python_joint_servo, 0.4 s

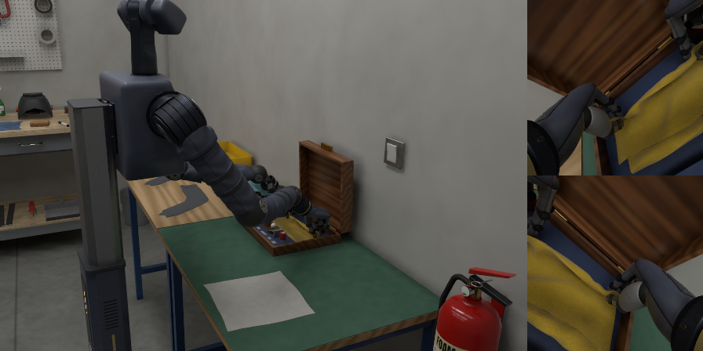R joints 33 5 -48 61 -7 -46 49, 641 -34 848, 18 1 -98, 98 8 18, 0, tips 15 33 125, 23 46 124, 6 48 125, -10 42 60, -21 40 54. L joints 25 13 -27 68 14 -40 12, 645 154 850, 17 -4 -99, -96 20 -17, 1, tips 15 -32 124, 23 -46 124, 6 -51 124, -10 -41 60, -22 -40 55. Torso joints 851. Camera -332 -1385 1607, 46 83 -31, 88 -48 1
right.servo_j([0.571, 0.088, -0.839, 1.072, -0.126, -0.804, 0.861])
right.gripper.move(0.000)
right.move_thumb(0.015, 0.033, 0.125)
right.move_index(0.023, 0.046, 0.124)
right.move_middle(0.006, 0.048, 0.125)
right.move_ring(-0.010, 0.042, 0.060)
right.move_little(-0.021, 0.040, 0.054)
left.servo_j([0.431, 0.229, -0.471, 1.192, 0.242, -0.693, 0.201])
left.gripper.move(0.001)
left.move_thumb(0.015, -0.032, 0.124)
left.move_index(0.023, -0.046, 0.124)
left.move_middle(0.006, -0.051, 0.124)
left.move_ring(-0.010, -0.041, 0.060)
left.move_little(-0.022, -0.040, 0.055)
torso.move(0.851)

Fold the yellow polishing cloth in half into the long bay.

right.servo_j([0.564, 0.094, -0.839, 1.096, -0.129, -0.818, 0.862])
right.move_thumb(0.015, 0.040, 0.123)
right.move_index(0.022, 0.044, 0.123)
right.move_middle(0.006, 0.047, 0.124)
right.move_little(-0.021, 0.041, 0.054)
left.servo_j([0.424, 0.234, -0.469, 1.211, 0.240, -0.702, 0.204])
left.gripper.move(0.000)
left.move_thumb(0.015, -0.035, 0.123)
left.move_index(0.023, -0.044, 0.123)
left.move_little(-0.021, -0.041, 0.054)
